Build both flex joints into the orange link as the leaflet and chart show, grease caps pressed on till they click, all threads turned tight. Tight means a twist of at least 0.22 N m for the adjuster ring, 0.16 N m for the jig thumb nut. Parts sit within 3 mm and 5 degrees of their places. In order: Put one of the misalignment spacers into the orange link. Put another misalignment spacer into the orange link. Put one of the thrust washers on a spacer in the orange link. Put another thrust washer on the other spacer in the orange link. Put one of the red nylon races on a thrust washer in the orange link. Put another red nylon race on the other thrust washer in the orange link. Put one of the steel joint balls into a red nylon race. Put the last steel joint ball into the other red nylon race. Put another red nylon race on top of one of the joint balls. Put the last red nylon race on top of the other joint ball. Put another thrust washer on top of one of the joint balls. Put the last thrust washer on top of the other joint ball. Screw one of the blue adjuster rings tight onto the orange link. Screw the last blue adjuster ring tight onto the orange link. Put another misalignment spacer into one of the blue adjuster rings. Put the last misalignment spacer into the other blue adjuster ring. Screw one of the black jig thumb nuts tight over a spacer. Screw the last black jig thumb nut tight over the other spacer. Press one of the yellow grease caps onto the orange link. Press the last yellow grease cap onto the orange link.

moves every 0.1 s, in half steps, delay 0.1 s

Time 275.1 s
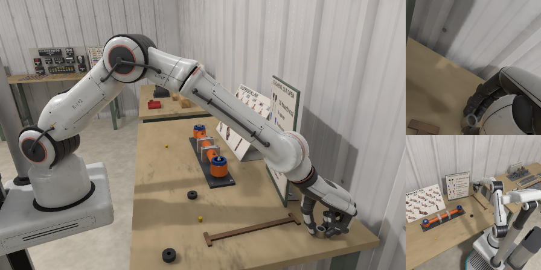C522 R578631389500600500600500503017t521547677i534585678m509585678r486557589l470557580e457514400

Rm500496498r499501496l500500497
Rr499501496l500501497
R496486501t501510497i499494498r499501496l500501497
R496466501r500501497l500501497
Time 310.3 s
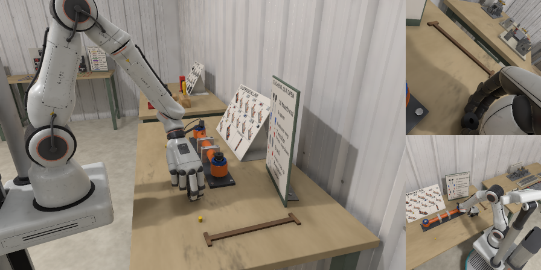C522 R486630439500600500537500407026t522543676i534590678m508591678r486558583l469559575e415486431

R500446532500480500500r499502498
R501452559500464500500
R503462583501448502500
R504468598501438502500
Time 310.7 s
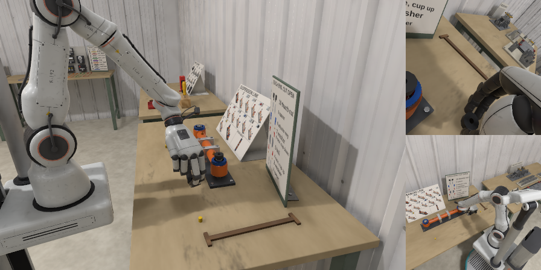C522 R487619446501600500552499414026t522543676i534590678m508591678r486560580l469560572e406483427

R506468602502436499500
R506470602503436501500
R504468604503434501500
R504468604503434501500
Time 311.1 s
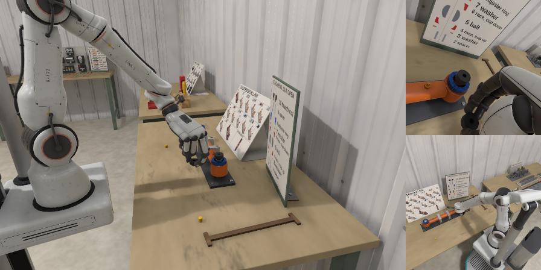C522 R488612471500600499589500453026t522543676i534590678m508591678r486560580l469560572e400482426

R504470602504434501500
R504474602504434501500
R504478604504434501500
R506486604504434501500
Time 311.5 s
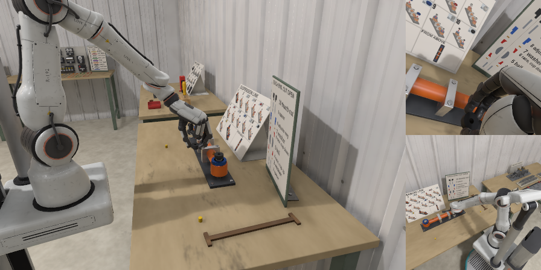C522 R488606494500600498600500502026t522543676i534590678m508591678r486560580l469560572e400482427

R505492600504436501500
R505494589504442501500
R506494578506450500500
R506494566506458500500
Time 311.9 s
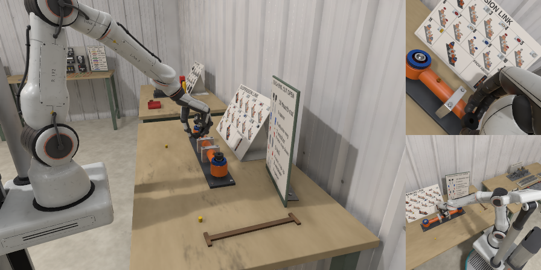C522 R489604513500600497591501542026t522543676i534590678m508591678r486560580l469560572e404484431

R506494559506462500500
R503496552505466502500
R504498549505468502500
R503498552504468501500
